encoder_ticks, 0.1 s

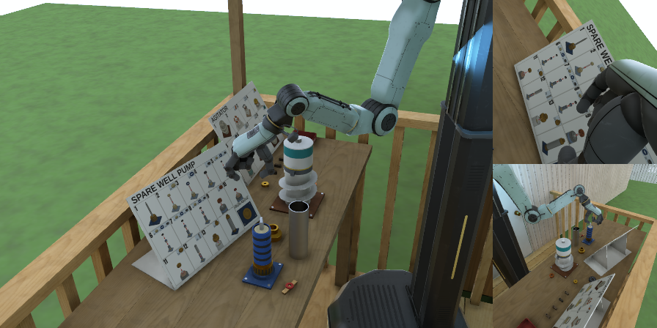R joints -33 13 106 -19 -86 20, 573 263 268, 1 -7 -100, 99 13 0, 35, tips 21 20 134, 20 95 140, 8 53 90, -13 48 80. Torso joints 840. Base. Camera 474 1443 994, 8 -86 -50, -100 -7 -4
1667,2196,3254,1836,1065,2280,35,21,20,134,20,95,140,8,53,90,-13,48,80,840,0,0,2048

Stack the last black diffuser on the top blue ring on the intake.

1760,2179,3296,1919,1072,2161,34,20,20,133,21,94,136,8,53,90,-13,48,80,840,0,0,2048
